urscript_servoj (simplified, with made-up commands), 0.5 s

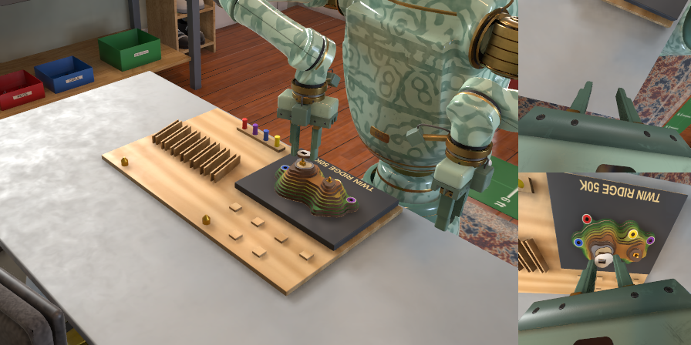R joints 112 9 -101 104 -113 90 -139, 439 33 125, 4 6 -100, -44 90 3, 31. L joints 115 81 -100 129 127 -109 2, 397 355 144, 0 0 -100, -98 -18 0, 44. Torso joints 219. Base. Camera 1154 757 755, -53 -64 -56, -78 62 3
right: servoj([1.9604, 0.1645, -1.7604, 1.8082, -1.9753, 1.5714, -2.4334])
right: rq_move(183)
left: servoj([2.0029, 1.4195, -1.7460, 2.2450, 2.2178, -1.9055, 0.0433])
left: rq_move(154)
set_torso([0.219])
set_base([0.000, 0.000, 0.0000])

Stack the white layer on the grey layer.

right: servoj([1.9403, 0.1622, -1.7757, 1.8036, -1.9883, 1.5574, -2.4225])
right: rq_move(255)
